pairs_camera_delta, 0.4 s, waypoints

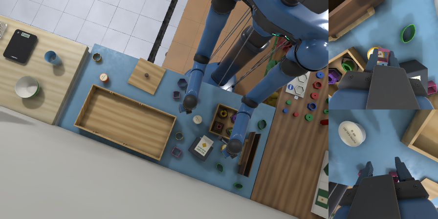R 141 -1 1299, -1 18 98, -97 22 -5, 63. L 403 279 1252, 12 37 92, -87 48 -8, 30. Base. Camera 1371, 0 -15 -99

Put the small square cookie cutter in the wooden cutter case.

R: position x=+0 y=+0 z=+0 | L: position x=-15 y=-87 z=+15 rotation rx=-0.2 ry=+3.9 rz=+25.8 grip=-10 | base forward=+0 left=+0 turn_left=+0.0
